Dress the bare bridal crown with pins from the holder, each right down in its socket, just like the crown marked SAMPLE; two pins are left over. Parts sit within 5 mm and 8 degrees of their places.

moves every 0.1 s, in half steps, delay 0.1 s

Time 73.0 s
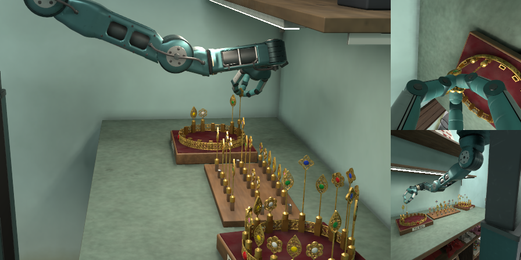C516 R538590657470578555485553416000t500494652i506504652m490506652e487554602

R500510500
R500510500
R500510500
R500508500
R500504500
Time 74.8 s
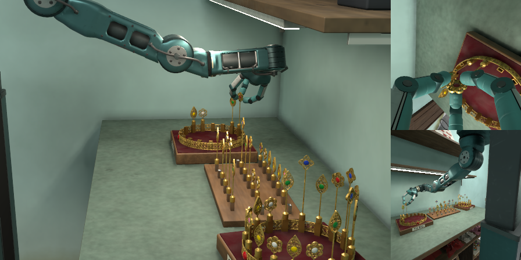C516 R538593657470578555485553416020t500482652i514508652m482510652e487553602

R500472500m502499500
R499454498499502498500
R499444498501504497500
R497448485501504497500
R495458460501506497500
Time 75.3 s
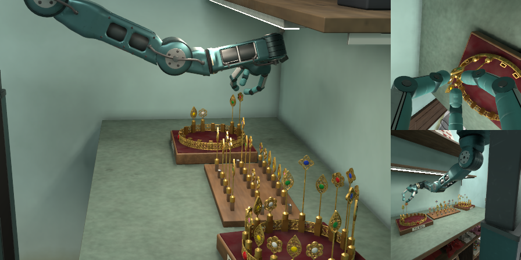C516 R538585657472579555485553417020t500481653i515509652m484509653e486555602

R493472435501510497500
R494484413500514500500
R492492400500516500500
R492498393500516500500
R490506390498516501500
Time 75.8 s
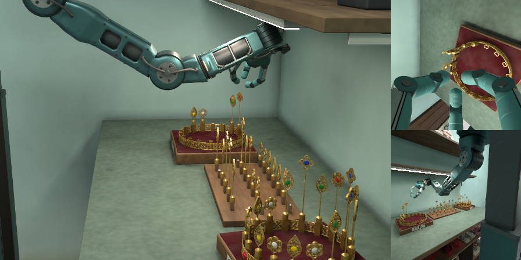C516 R537578639480579557477553419020t500481653i515509652m484509653e482564591

R490510390499516503500
R492514388501516502500
R492516388500516500500
R492518393500516500500
R493518402500514500500
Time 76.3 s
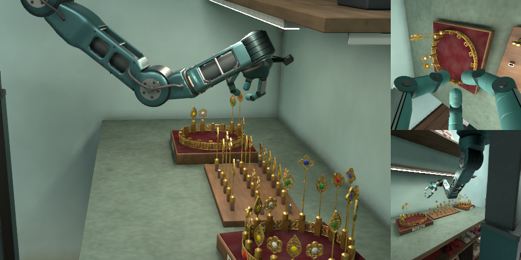C516 R534580609488579560464553423020t500481653i515509652m484509653e476570575

R493516416501512502500
R494514432501510502500
R497510454
R499504479498502501500
hold
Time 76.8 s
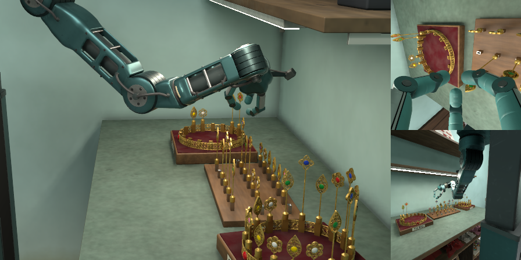C516 R533584588494578562456554428020t500481653i515509652m484509653e472571565

hold
hold
hold
R499524503499500498500
R499546503t500503500i498499500m503498500
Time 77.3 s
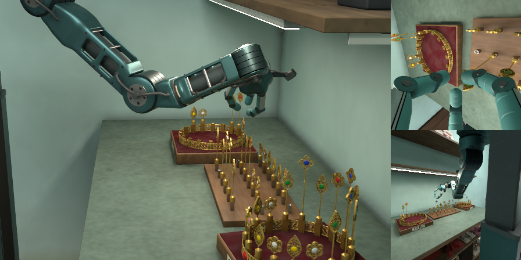C516 R533585588494579561456553428020t500481653i515509652m484509653e471571565

R499550503t500506500i496498500m505497500
R500538500
R500522500t500506500i496497500m505497500
Rt500506500i496497500m505497500
Rt500506500i496497500m505497500
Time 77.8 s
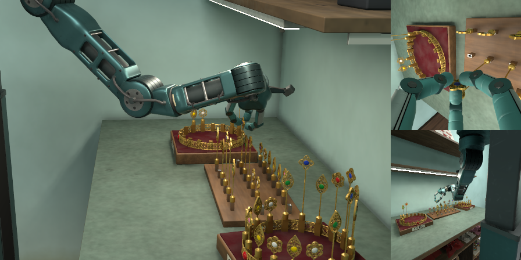C516 R533595588495579561456553428008t500488653i511507653m489506653e469574566

Rt500502500i495497500m501500500
Rt500500499i495497499
Rt500503499i498499499m504498498
Rt500508496i494496495m511493494
R500498500t500513494i488493491m517490490
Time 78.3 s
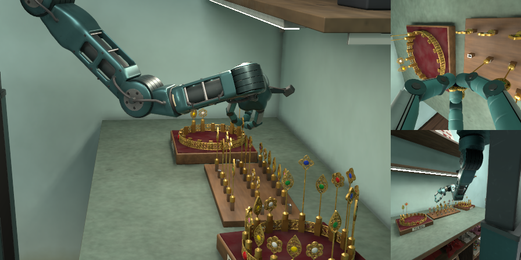C516 R533594588495579561456553427004t500491653i507504653m489506654e469574566

R500486500t500515492i484491489m520488488
R499472503
R501462509497500499500m519489488
R501462521496500501500
R505464540497500502500
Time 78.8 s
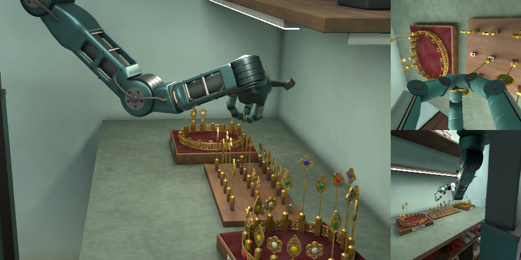C516 R533589589495580560456553427000t500493652i506504651m491505653e470573566

R507466558
R509470573501498502500
R510476584
R511480593503498501500
R511482598503498501500
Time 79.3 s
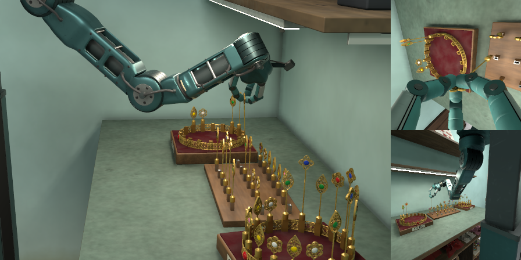C516 R535581605493580559456551426000t500493652i506504651m491505653e474572574

R511486601501498502500
R510490599502498503500
R511496593
R511502586503500501500
R508506578
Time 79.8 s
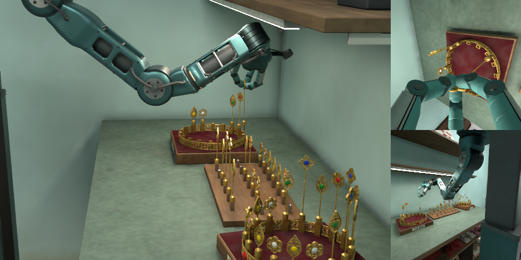C516 R538578634490579560457551426000t500493652i506504651m491505653e477571590

R508510567500498500500
R505512552
R504512538
R501506521
hold
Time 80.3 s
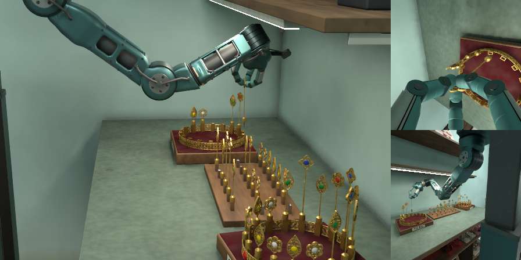C516 R539580648489579560457551426000t500493652i506504651m491505653e478570596

R500500500
hold
R500500500501500502500
R498502501502500503500
R499506503501500504500
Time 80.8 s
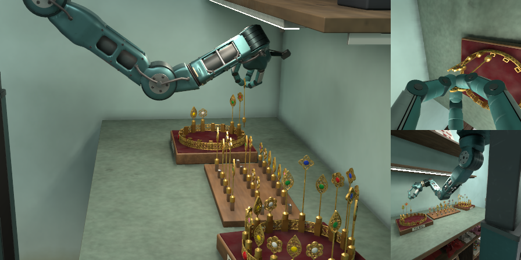C516 R539581649489579561457551426000t500493652i506504651m491505653e478570596

R499510503
R500510500
R500510500
R500510500
R500512500
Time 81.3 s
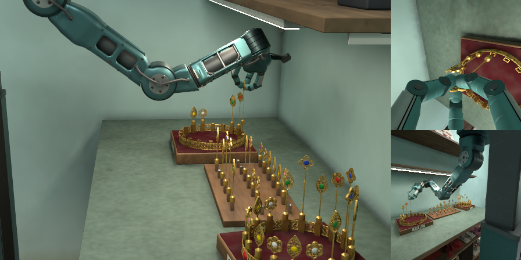C516 R539583649488578561456551426000t500493652i506504651m491505653e477570596

R500512500
R500512500
R500512500
R499512498
R499510498
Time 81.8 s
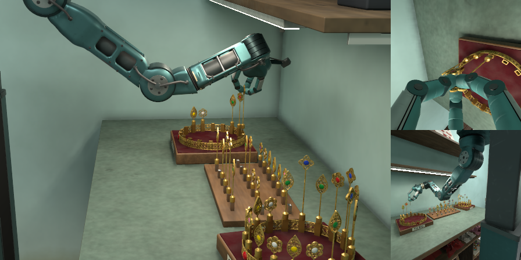C516 R539586649488578561456551426000t500493652i506504651m491505653e477571596

R500510500
R500510500
hold
R500504500
hold
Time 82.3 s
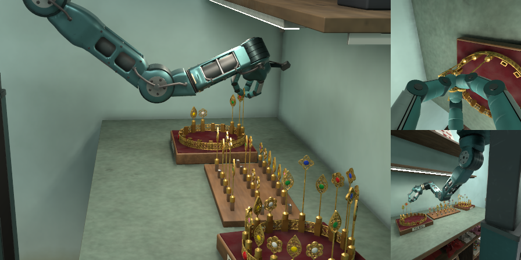C516 R539588649488578561456551426000t500493652i506504651m491505653e476572596

hold
Rt500507496i492495495m511494494
Rt500501500i499500500m501499500
Rt500499500i501500500m499500500
Rt500499500i501501500m499501500
Rt500498499i502501499m499501499
Rt500498499i502501499m499501499
